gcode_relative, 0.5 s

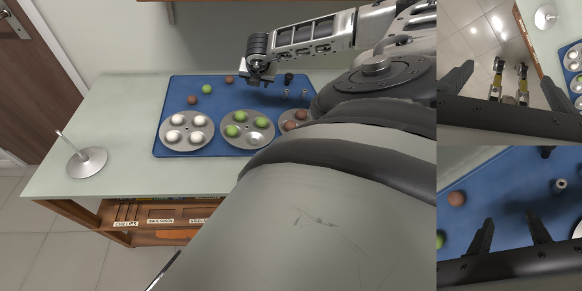R 350 -605 90, 20 -55 -81, -94 -35 1, 52. L 461 108 434, 0 0 -100, 0 -100 0, 110. Base. Head -51 52. Camera 87 -58 480, 39 -48 -79, -78 -63 0

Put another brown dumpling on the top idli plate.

T1 G91 G1 X108.5 Y-30.8 Z-12.0 A2.5 B1.0 C29.8 S52.0
